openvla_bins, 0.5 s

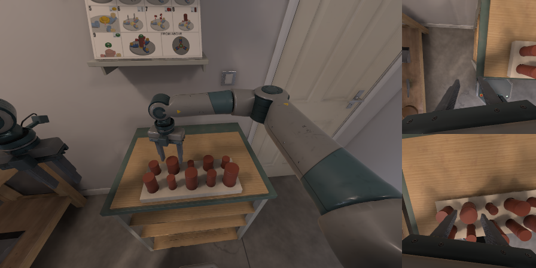R -130 112 601, 0 77 64, 99 11 -12, 71. L -457 159 453, 0 77 64, 96 -19 23, 56. Base. Camera 594, 0 -77 -64

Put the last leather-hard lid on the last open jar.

196 101 95 128 127 127 142 128 128 128 128 128 128 112 128 128 128
